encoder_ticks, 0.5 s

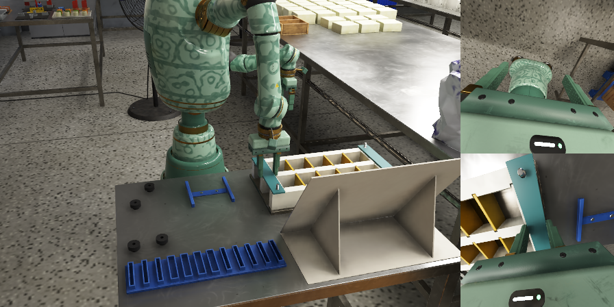R joints -13 117 -68 106 -12 11 17, 123 -607 880, 0 -1 -100, -100 0 0, 36. L joints 28 -6 -38 87 63 -139 94, 411 13 836, 0 0 -100, 0 -100 0, 110. Torso joints 377. Base. Camera -262 -1676 1545, 22 86 -47, 97 -24 1
1898,3382,1278,3255,1910,2169,2238,36,2367,1983,1615,3037,2766,470,3113,110,377,0,0,2048

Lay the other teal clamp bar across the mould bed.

1895,3375,1284,3238,1906,2185,2233,25,2368,1982,1615,3034,2765,471,3113,110,377,0,0,2048
